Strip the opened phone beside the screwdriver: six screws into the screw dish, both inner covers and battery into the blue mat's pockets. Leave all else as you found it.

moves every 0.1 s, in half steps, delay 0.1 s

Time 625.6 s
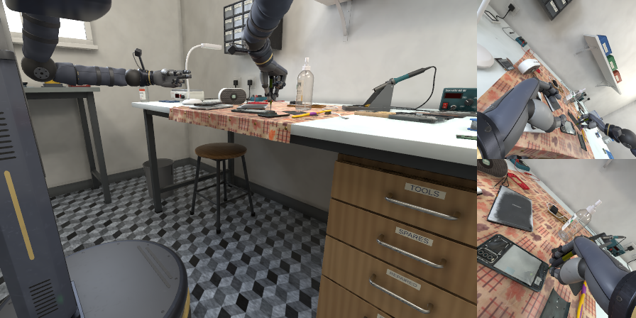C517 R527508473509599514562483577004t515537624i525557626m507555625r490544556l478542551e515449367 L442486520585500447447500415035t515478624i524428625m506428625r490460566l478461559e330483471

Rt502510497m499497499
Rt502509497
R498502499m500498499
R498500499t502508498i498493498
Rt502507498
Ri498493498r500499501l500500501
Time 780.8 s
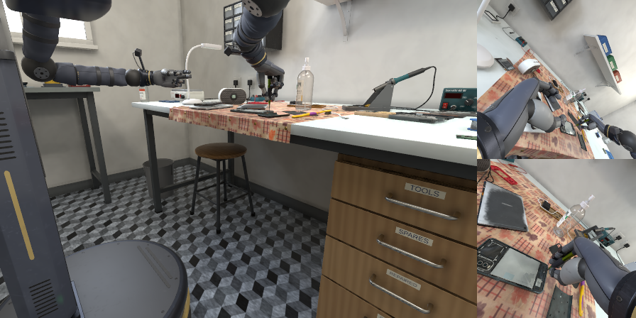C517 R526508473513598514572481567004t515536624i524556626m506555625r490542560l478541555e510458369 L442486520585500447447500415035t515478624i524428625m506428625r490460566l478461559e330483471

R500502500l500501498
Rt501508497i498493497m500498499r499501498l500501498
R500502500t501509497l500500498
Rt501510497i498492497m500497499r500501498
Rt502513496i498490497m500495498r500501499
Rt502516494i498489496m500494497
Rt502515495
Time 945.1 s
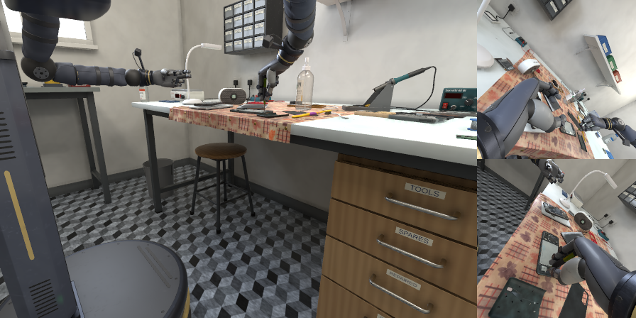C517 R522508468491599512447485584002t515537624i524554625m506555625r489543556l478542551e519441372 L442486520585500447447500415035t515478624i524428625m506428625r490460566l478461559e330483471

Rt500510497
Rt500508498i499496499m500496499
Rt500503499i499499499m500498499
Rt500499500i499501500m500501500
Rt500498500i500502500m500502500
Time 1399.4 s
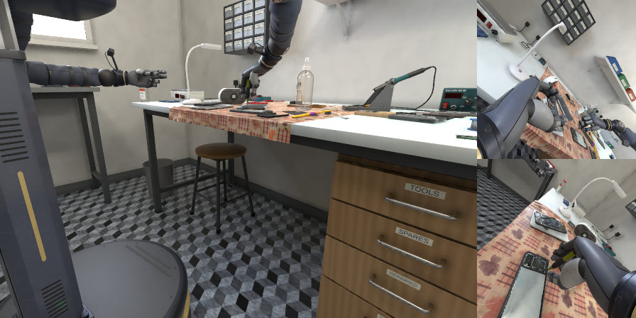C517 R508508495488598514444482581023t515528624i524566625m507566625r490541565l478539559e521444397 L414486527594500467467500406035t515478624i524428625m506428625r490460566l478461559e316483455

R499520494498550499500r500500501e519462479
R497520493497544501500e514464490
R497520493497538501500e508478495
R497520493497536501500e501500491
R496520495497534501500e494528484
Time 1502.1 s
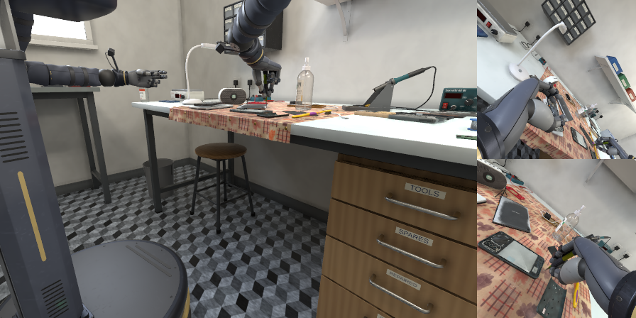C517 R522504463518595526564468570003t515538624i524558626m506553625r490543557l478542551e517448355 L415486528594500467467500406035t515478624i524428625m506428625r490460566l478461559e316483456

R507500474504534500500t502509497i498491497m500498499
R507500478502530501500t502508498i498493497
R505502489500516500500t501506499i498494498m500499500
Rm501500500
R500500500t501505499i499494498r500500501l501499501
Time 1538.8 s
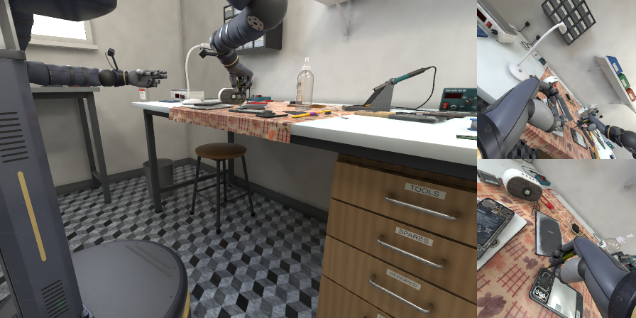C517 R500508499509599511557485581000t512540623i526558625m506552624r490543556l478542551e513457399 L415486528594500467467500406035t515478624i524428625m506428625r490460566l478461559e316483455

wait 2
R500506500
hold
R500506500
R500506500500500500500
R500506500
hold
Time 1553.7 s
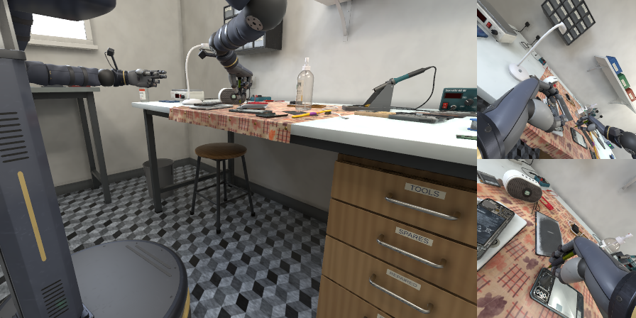C517 R500508499510599513557484581000t512541623i525558626m506551624r490543556l478542551e513457399 L414486527594500467467500406035t515478624i524428625m506428625r490460566l478461559e316483455

Rt504514495i497490497m500495498r500499504l501499503
Rt505517494i497488496m499494497r500500497l501501498
R501522498497498501500r500500497
R501522498497494501500r500500497l501501498
R502522497497490501500t505516494r500501497l500500498
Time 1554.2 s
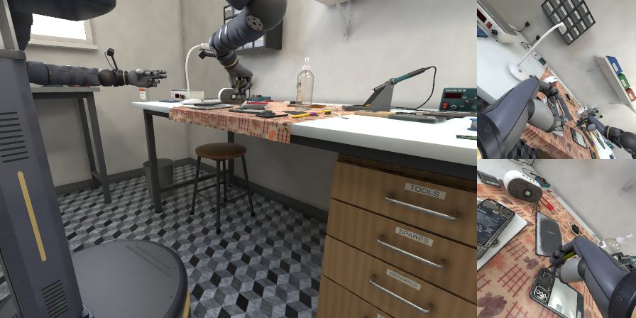C517 R500508500510599513556483581000t512541623i525559626m505550624r490541561l479540555e513457399 L414486527594500467467500406035t515478624i524428625m506428625r490460566l478461559e316483455

R502522497497486501500
R504522498496484502500r500501497l500500498
R505522496496482502500
R505522496497478501500e515484488
R504522498497474501500r500501499l500501499
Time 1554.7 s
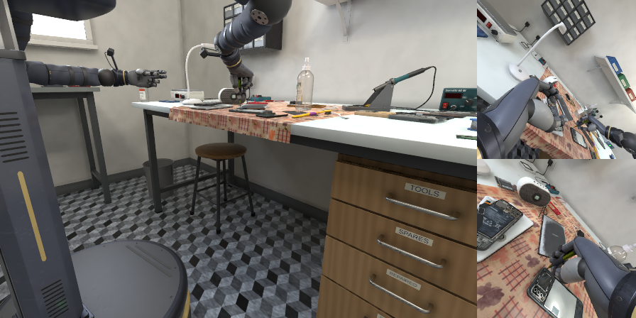C517 R500508499508599514543484589000t513541623i524559626m505550624r490542557l479540552e515455396 L414486527594500467467500406035t515478624i524428625m506428625r490460566l478461559e316483455

R504522498497470501500
R504522498497468501500
R505522496497470501500
R506522499497472501500
R506522499497472501500
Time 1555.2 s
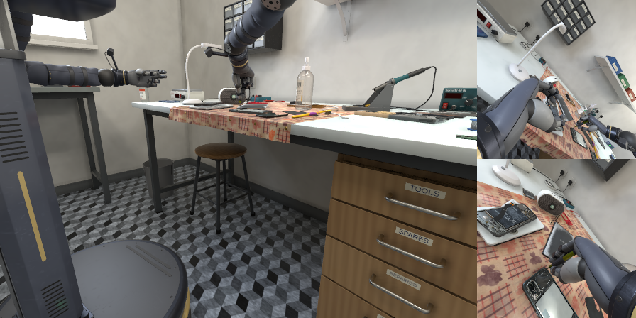C517 R500508499504599516517484597000t514540624i524559626m505548622r490543556l478541551e519449394 L414486527594500467467500406035t515478624i524428625m506428625r490460566l478461559e316483456

R506522499497474501500
R504522498497478501500
R504522498497482501500
R504522498497486501500
R504522498497488501500
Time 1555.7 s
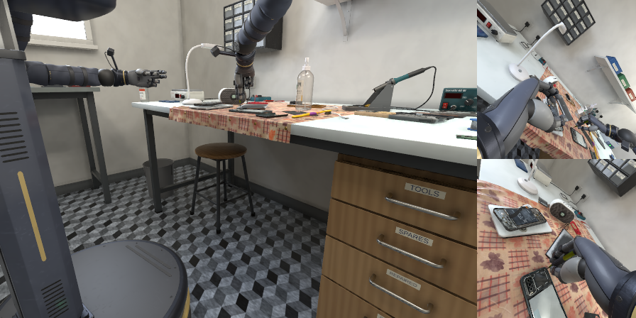C517 R500508499501599516496484599000t515540624i524559626m505547622r490543556l478541551e522442394 L414486527594500467467500406035t515478624i524428625m506428625r490460566l478461559e316483455

R503522499497492501500
hold
R503522499
hold
hold
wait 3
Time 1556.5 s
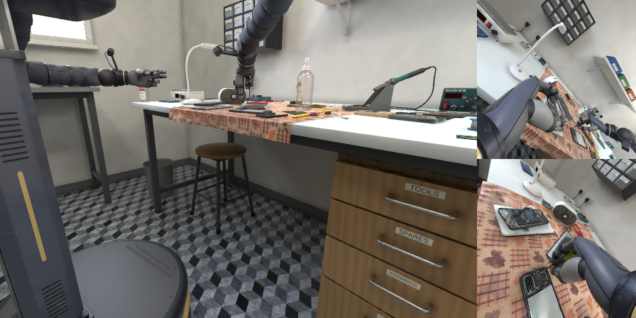C517 R501508499500599516492484598000t515540624i525559626m505547622r490543556l478541551e523440395 L414486527594500467467500406035t515478624i524428625m506428625r490460566l478461559e316483455

R501522498497492501500t502518493m500498499
R504522498497484501500
R504522498497482501500e505474518
R504522498498482499500
R503522499498480499500
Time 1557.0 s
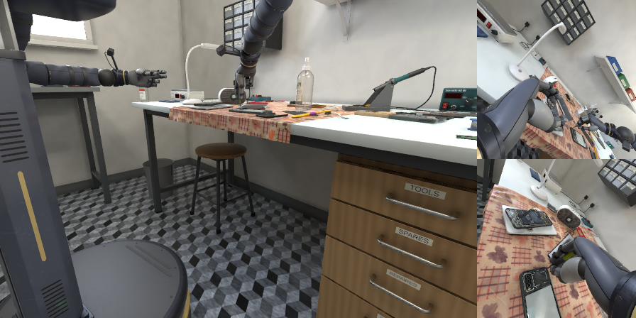C517 R501508499498599516481484597000t515541624i525559626m505547622r490543556l478541551e524436396 L414486527594500467467500406035t515478624i524428625m506428625r490460566l478461559e316483456

R504522498497482501500
R504522498497482501500
R504522498498482499500e496504509
R502522497497482498500e495510508
R501522498497482501500e493520507
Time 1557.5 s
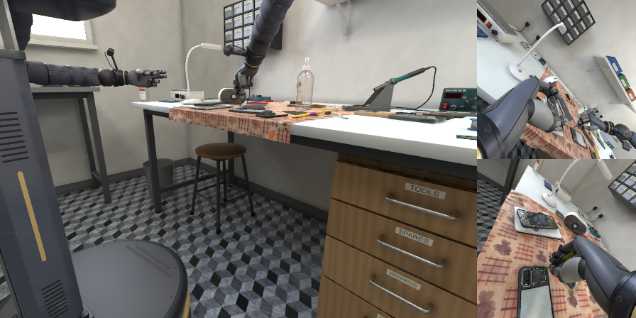C517 R501508499496599516465484592000t516541624i525560626m505547622r490543556l478541551e525432399 L414486527594500467467500406035t515478624i524428625m506428625r490460566l478461559e316483455

R501522498497488501500e493520503
Re496514502
hold
hold
hold
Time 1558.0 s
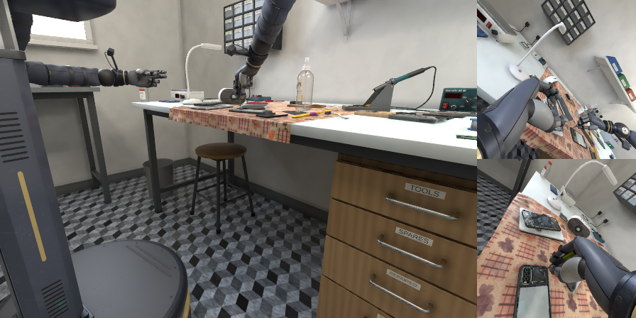C517 R501508499495599515459484590000t516541624i525560626m505546622r490543556l478541551e524434399 L414486527594500467467500406035t515478624i524428625m506428625r490460566l478461559e316483456

hold
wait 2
R501520498497490501500
R501520498497482501500
R501520498498480499500
R503520499498480499500
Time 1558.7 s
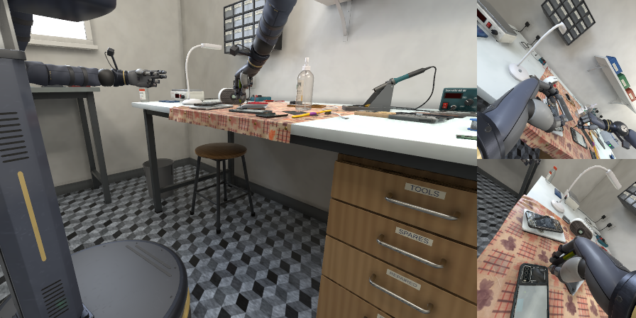C517 R501508499493599514452484586000t516542623i525560626m505546622r490543556l478541551e523436399 L414486527594500467467500406035t515478624i524428625m506428625r490460566l478461559e316483456

R503520499498480499500
R503520499497480501500
R503520499497480501500
R502520501498480499500i497486495m501498499
R502520501498480499500
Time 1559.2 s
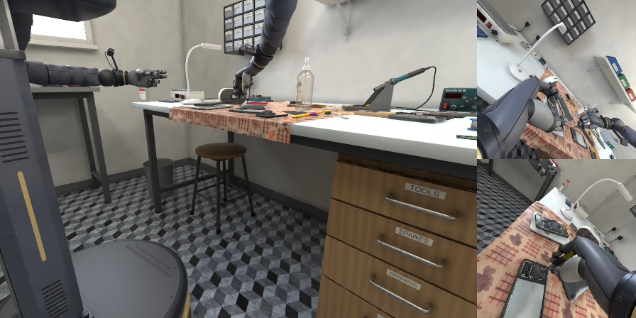C517 R502508499491599513437484576000t517542623i525560626m505546622r490543556l478541551e521440402 L414486527594500467467500406035t515478624i524428625m506428625r490460566l478461559e316483456

R503520499498482499500
R501520498498488499500
hold
hold
hold
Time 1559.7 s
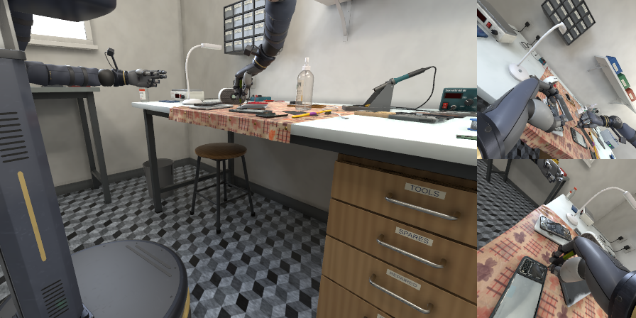C517 R502508500490599513429484569000t518542623i525560626m506546622r490543556l478541551e520441405 L414486527594500467467500406035t515478624i524428625m506428625r490460566l478461559e316483456

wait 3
Rt499508497i498493498m500499499
Rt500499500i500499500m500499500
Rt500498500i500501500m500502500
Rt500497500i500503500m500503500
Rt500497500i499504499m500505500
Rt499492500i499506499m501514502r500499502l500499501
Rt498490500i499507498m501520503r500499504l500499504
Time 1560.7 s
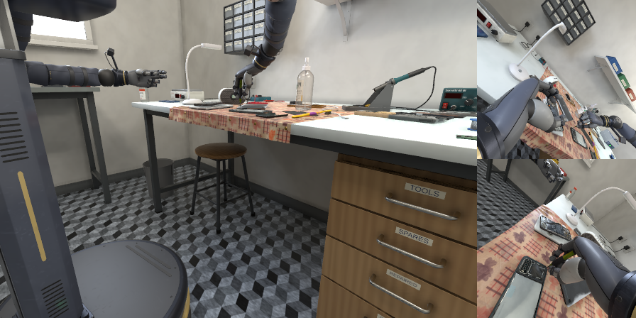C517 R502508500490599513429484569003t518538624i526564626m506548621r490543556l478541551e520441405 L414486527594500467467500406035t515478624i524428625m506428625r490460566l478461559e316483456

Rt497492501i499503500m501522504r500499503l500499503
Rt498495501i499499500m500518503r500499506l501499505
Rm500504501l501499504
R498520499496510502500t499499500m500496501r500499505l501499504
R495522504495528504500m500493500l500500502e504496486
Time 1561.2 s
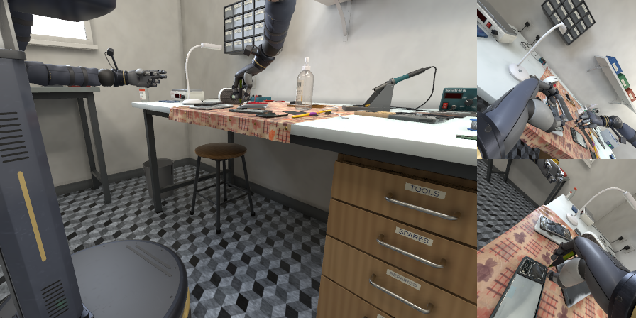C517 R502508500490599513430484570026t516528625i524566626m506572625r490541564l479539558e520441405 L414486527594500467467500406035t515478624i524428625m506428625r490460566l478461559e316483456

R494522501496540502500e511486479
R497522498497542501500l500500501e513482480
R499522494497542501500e513474487
R499522494497542501500e513456501
R499522494498538499500e511446512
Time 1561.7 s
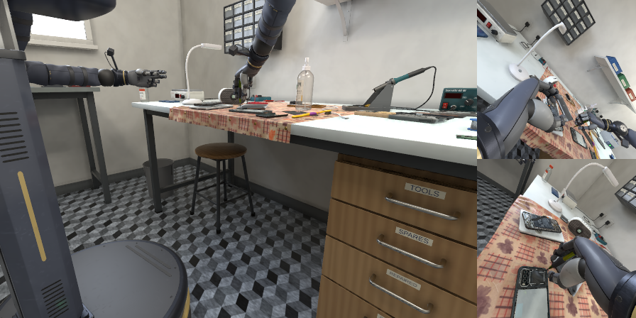C517 R501508500493599515461483590023t515528624i524566626m506566625r490540566l479539560e523436400 L414486527594500467467500406035t515478624i524428625m506428625r490460566l478461559e316483455

R499522494497530501500e506460513
R496522495497524501500e500498504
R496522495497522501500
R500522493497524501500
R503522495497526501500
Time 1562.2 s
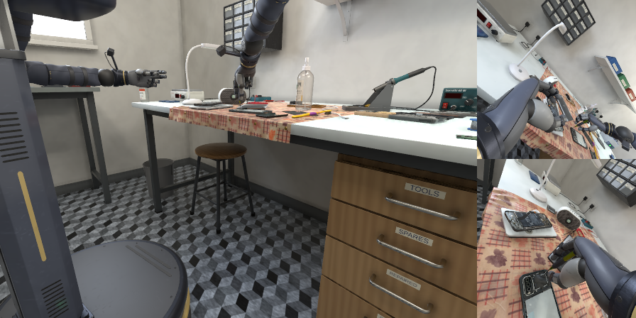C517 R500508500496599517485483597023t515528624i524566626m506566625r490540566l479539560e525429401 L414486528594500467467500406035t515478624i524428625m506428625r490460566l478461559e316483455

R502522497497528501500
R499524497496546500500
R498524496496568500500
R500522496497582501500e462576511
R499522497498584499500e457564534
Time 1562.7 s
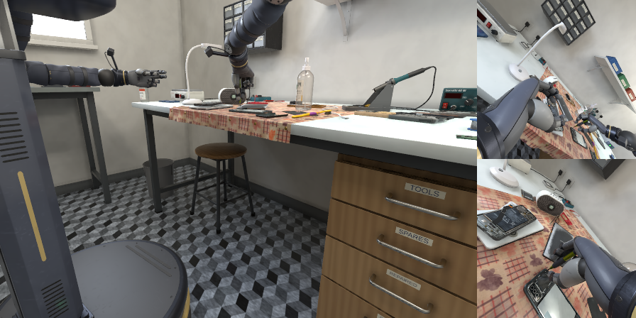C517 R500508500503599516529484594023t515528624i524566626m506566625r490540566l479539560e521446395 L414486527594500467467500406035t515478624i524428625m506428625r490460566l478461559e316483455

R497522501498584499500e450558551
R497522501497584501500e443552563
R497522501497584501500e437546571
R497522501497584501500e432538575
R497522501497572501500
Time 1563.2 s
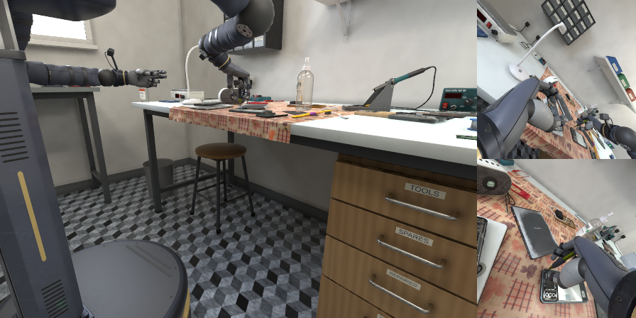C517 R499508501514599510587483546023t515528624i524566626m506566625r490540566l479539560e508459409 L414486527594500467467500406035t515478624i524428625m506428625r490460566l478461559e316483455

R498522499497554501500
R501520498496532502500
R502520497496514502500
hold
R501522498497500501500
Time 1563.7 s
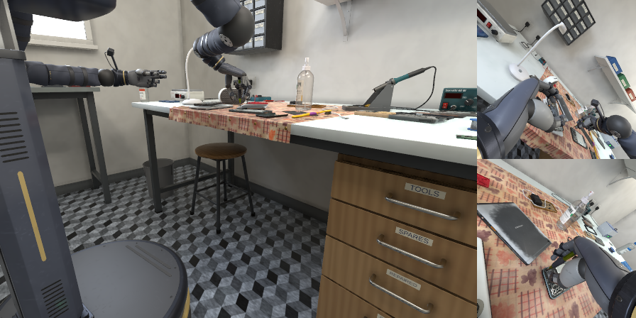C517 R499508501516599505598484513023t515528624i524566626m506566625r490540566l479539560e497463420 L414486527594500467467500406035t515478624i524428625m506428625r490460566l478461559e316483456

hold
hold
hold
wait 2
Rt500505500i500494500m500495500
hold
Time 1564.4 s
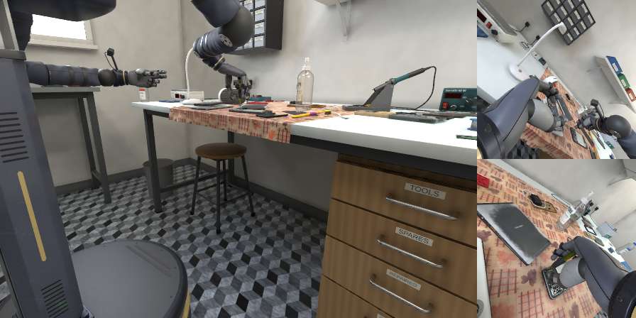C517 R499508501517599505598483513023t515528624i524566626m506566625r490540566l479539560e497463421 L414486527594500467467500406035t515478624i524428625m506428625r490460566l478461559e316483455

Rt500505500i500494500m500495500
Rt500505500i499494500m500495500
Rt500504500i500494500m500495500
Rt500505500i500494500m500495500
Rt500505500i500499499m500499500
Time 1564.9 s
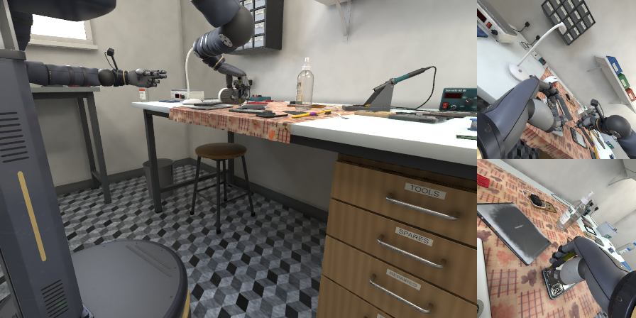C517 R499508501517599505598483513007t515536625i524558626m506558626r490540566l479539560e497463421 L414486527594500467467500406035t515478624i524428625m506428625r490460566l478461559e316483456

Rt500504498i499496498m500498498
Rt501511496i498493497m499495497r500500498l500500498
Rt502517493i497489496m499491496r500500497l501500497
R500520496496498502500t502518493i497489496
R503520495496494502500r500500497l501501497
R503520495497492501500i498489496r500500497
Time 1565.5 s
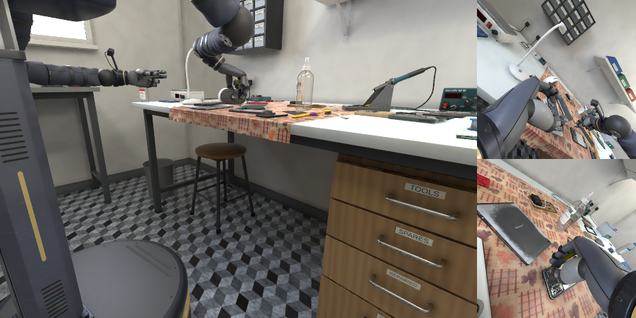C517 R499508501516599504598483514003t515538624i524557626m506555625r491540563l479539557e497463421 L414486527594500467467500406035t515478624i524428625m506428625r490460566l478461559e316483455

R502520494497490501500l500500498
R502520494498486503500r500500497l500500498
R503520495498482503500
R503520495497480501500r499501497l500501498
R502520494497478501500
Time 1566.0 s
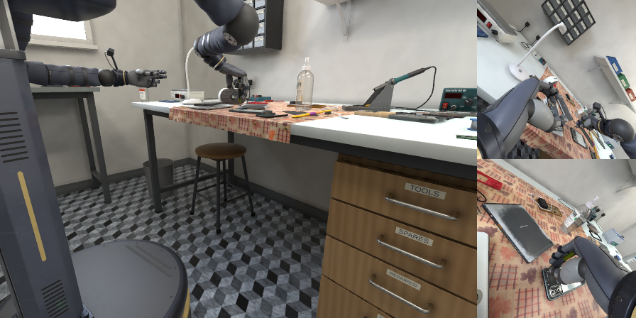C517 R499508501515599507595483525002t516538624i525556626m506554624r491540559l479540554e500462417 L414486528594500467467500406035t515478624i524428625m506428625r490460566l478461559e316483455

R503520495497474501500e521492475
R503520495496472502500r500501499l500501498e523490475
R503520495496474502500
R503520495497474501500
R502522497497476501500t499517493r500501499
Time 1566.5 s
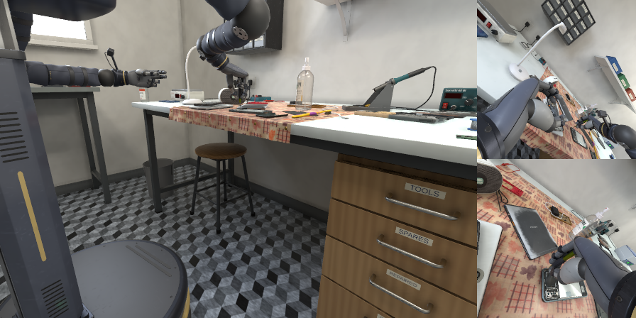C517 R499508501514599510587483547002t517538624i525556626m506554624r490541557l478541551e506460411 L414486527594500467467500406035t515478624i524428625m506428625r490460566l478461559e316483455

R502520497497478501500
R503520495496480502500
R503520495496484502500
R502520497497488501500
R502522497499490502500
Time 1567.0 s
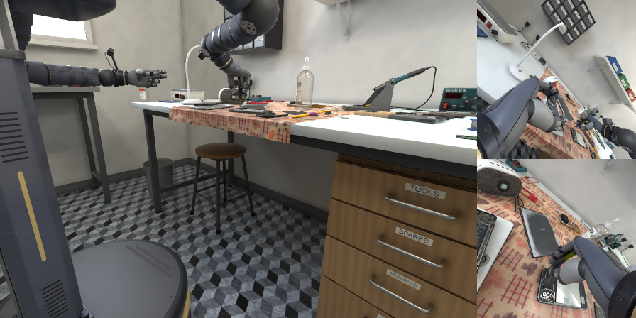C517 R499508500512599512576483563002t517538624i525556626m506554624r490542556l478541551e510458406 L414486527594500467467500406035t515478624i524428625m506428625r490460566l478461559e316483455

R502520497497492501500
hold
R502522497
hold
hold
hold
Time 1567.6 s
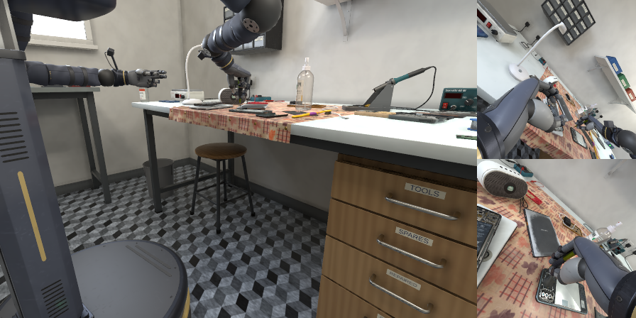C517 R499508500512598513572482567002t516538624i525556626m506554624r490542556l478541551e511457405 L414486527594500467467500406035t515478624i524428625m506428625r490460566l478461559e316483455

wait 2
R503520495496496502500
R503520495496490502500
R503520495499486502500t498516493r500501500
R503520495497484501500
R503520495497480501500e514486485
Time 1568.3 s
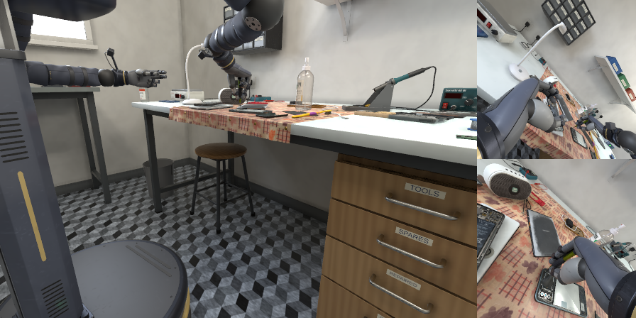C517 R500508500511598514568483571002t516538624i525556626m506554624r490542556l478541551e512457403 L414486528594500467467500406035t515478624i524428625m506428625r490460566l478461559e316483455

R505520496497476501500
R505520496497472501500
R503520495497468501500
R505520496497466501500
R505520496496464502500
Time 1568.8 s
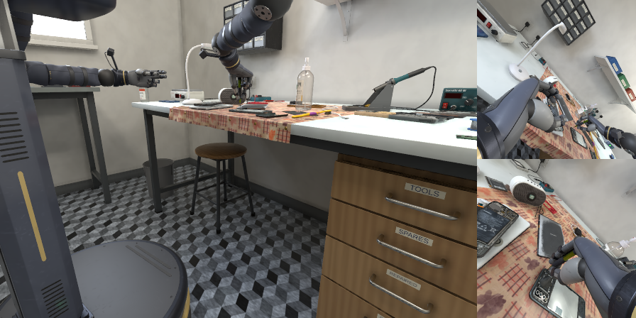C517 R500508500508598516549482586002t516538623i525556626m506554624r490543556l478541551e517452398 L414486527594500467467500406035t515478624i524428625m506428625r490460566l478461559e316483455

R505522496496464502500
R505522496497464501500
R505522496497464501500
R505522496497464501500
R505522496497464501500
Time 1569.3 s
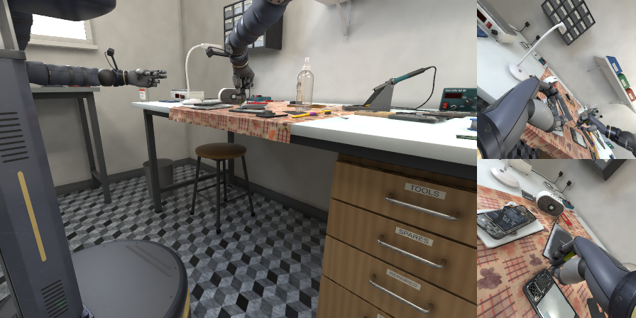C517 R500508500502598517517483597002t516538623i525555625m506554624r490543556l478541551e521445395 L414486527594500467467500406035t515478624i524428625m506428625r490460566l478461559e316483455

R505522496497464501500e514452519
R502522497496464500500e513442528
R502522497494464501500e508438539
R505522496496468502500e503448535
R507522497497476501500t502517494m500494497e498474525
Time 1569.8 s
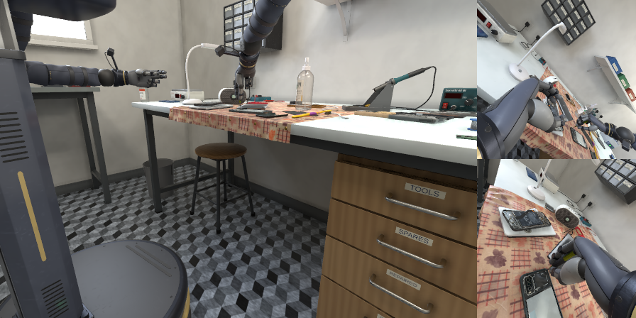C517 R500508500496599516483483597002t515538623i525555625m506554624r490543556l478541551e525430400 L414486527594500467467500406035t515478624i524428625m506428625r490460566l478461559e316483455

R507522497497478498500e496508507
R504522498497472498500e492544495
R504522498497466501500e488560490
R505522496499464502500e487552499
R504522498497466501500e485540509
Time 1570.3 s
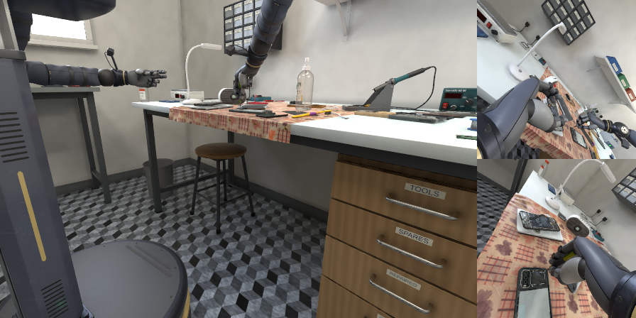C517 R501508500493599515459484590001t516538624i525555625m506554624r490543556l478541551e524432401 L414486527594500467467500406035t515478624i524428625m506428625r490460566l478461559e316483455

R503520499498470499500e485532516
R503520499498472499500e485524519
R503522499498476499500
R503522499498480499500
R501520498497484501500
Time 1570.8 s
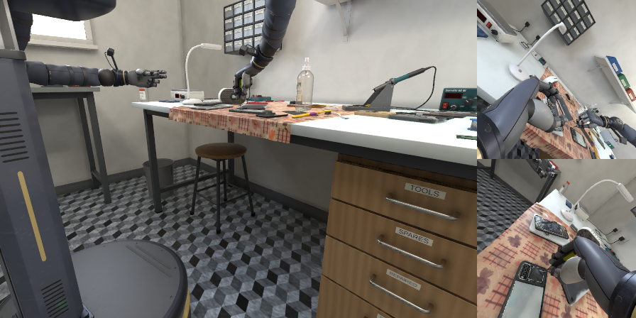C517 R501508500489599512436483575001t516538624i525556626m506554624r490543556l478541551e521439405 L414486527594500467467500406035t515478624i524428625m506428625r490460566l478461559e316483455

R501520498497488501500
R501520498498492499500
hold
hold
hold
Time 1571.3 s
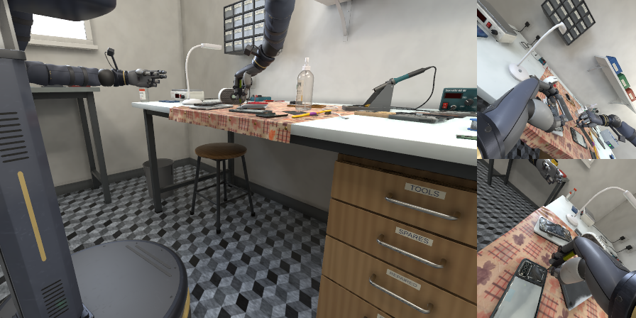C517 R501508500488599511429483569001t516538624i525556626m506554624r490543556l478541551e520440407 L414486527594500467467500406035t515478624i524428625m506428625r490460566l478461559e316483455

Rt500509497i498495498m500497498
Rt500501500i500499500m500499500
Rt500499500i500501500m500501500
Rt500498500i500503500m500503500
Rt500497500i500504500m500504500
Rt500493499i500508499m500508500r500499502l500499501
Rt499492500i499508500m500510501l500499503
Rt499494500i499505500m501507501r500498506l501498504
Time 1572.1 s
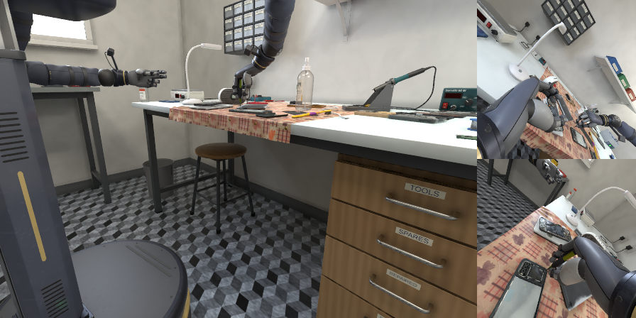C517 R501508501488599511429483569011t516534624i525561626m506559624r490543556l478541551e520440407 L414486527594500467467500406035t515478624i524428625m506428625r490460566l478461559e316483455

Rr500499504l501499505
Rl500499503
R500522496497508501500r500500502l500500502
R499522494499526502500l500500502
R499522494499540502500r500500502
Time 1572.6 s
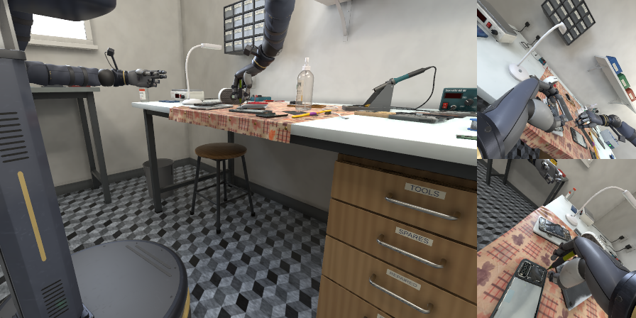C517 R501508501488599511431483571023t515528624i524566626m506566625r490541562l478539556e520440407 L414486528594500467467500406035t515478624i524428625m506428625r490460566l478461559e316483455

R500522493497542501500r500500502l500500502e515480476
R499522494497542501500
R499522497498542499500r500500502
R498522496498536499500l501500501
R499522494497526501500r500499501
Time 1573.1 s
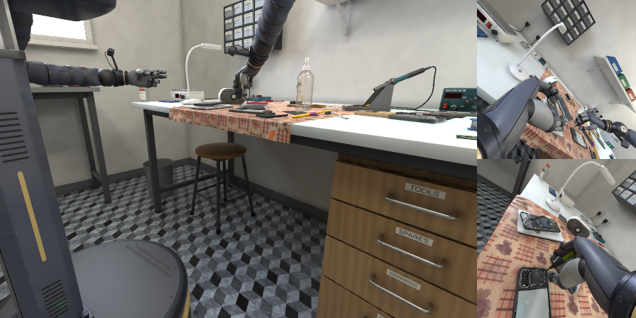C517 R501508501492598516463482591023t515528624i524566626m507566625r490541565l478539559e524431401 L414486527594500467467500406035t515478624i524428625m506428625r490460566l478461559e316483455

R498522492496518502500e499466523
R498522492494514501500e498494511
R499522494497514501500e499510497
R498522496497516501500e499534487
R500522496497516501500
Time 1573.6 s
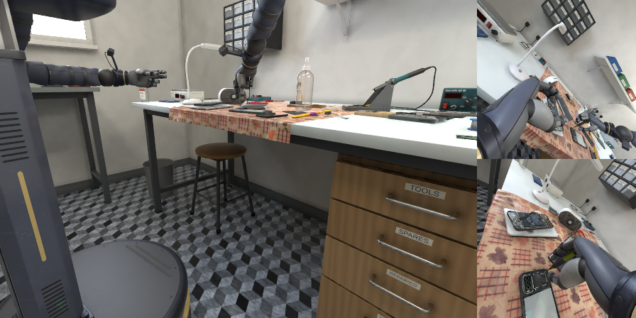C517 R500508500495598517481482596023t515528624i524566626m507566625r490540566l479539560e525423404 L414486527594500467467500406035t515478624i524428625m506428625r490460566l478461559e316483455

R503522495497516501500
R503522495498516499500
R500522496497516498500
R502522497496520500500
R499524497496540502500
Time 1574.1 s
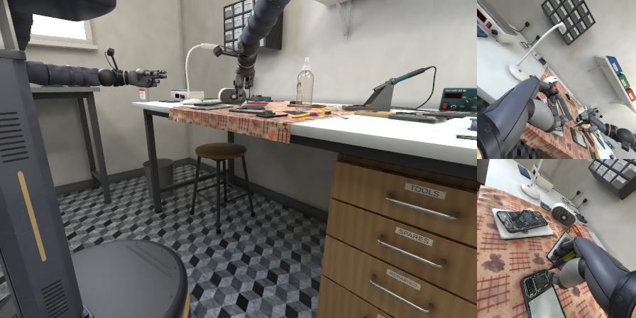C517 R500508500498598518495482598023t515528624i524566626m507566625r490540566l479539560e525433398 L414486527594500467467500406035t515478624i524428625m506428625r490460566l478461559e316483456

R498524496497566501500
R500522496497580501500
R501522498497584501500
R499522502498584499500
R497522501498584499500e443554563
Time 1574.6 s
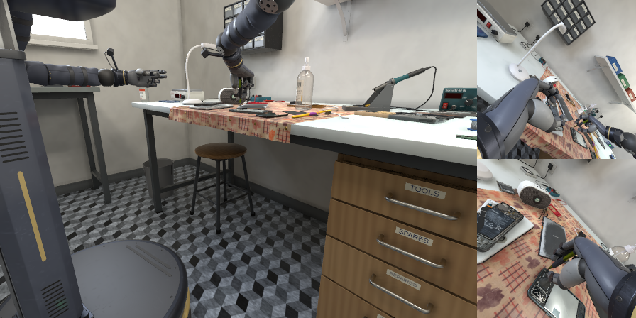C517 R500508500507598516550483585023t515528624i524566626m507566625r490540566l479539560e517451399 L414486527594500467467500406035t515478624i524428625m506428625r490460566l478461559e316483455

R498522499497584501500e439544573
R497522501497584501500e432538575
R497522501497572501500e436528566
R498522499496554502500
R501520498496532502500
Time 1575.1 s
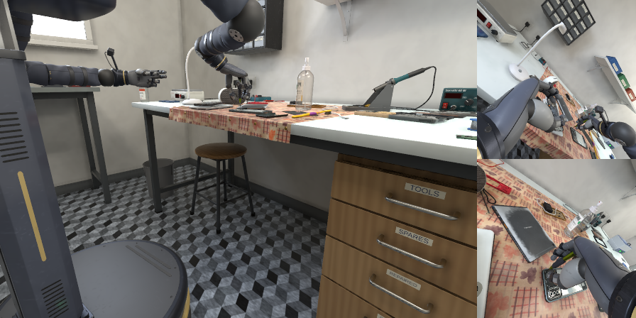C517 R499508501516598508595482527023t515528624i524566626m507566625r490540566l479539560e502461416 L414486527594500467467500406035t515478624i524428625m506428625r490460566l478461559e316483455

hold
R502522497497504501500
hold
hold
hold
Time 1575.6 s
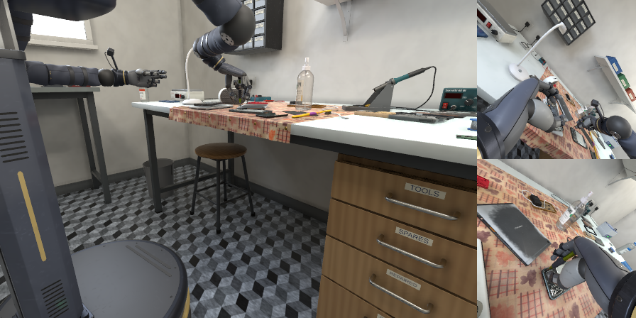C517 R499508501517598505598483513023t515528624i524566626m507566625r490540566l479539560e498462420 L414486527594500467467500406035t515478624i524428625m506428625r490460566l478461559e316483455

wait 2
Rt500504500i500494500m500495500
hold
Ri499494500m500495500
Rt500503501i499494500m500494500
Rt500503500m500495500
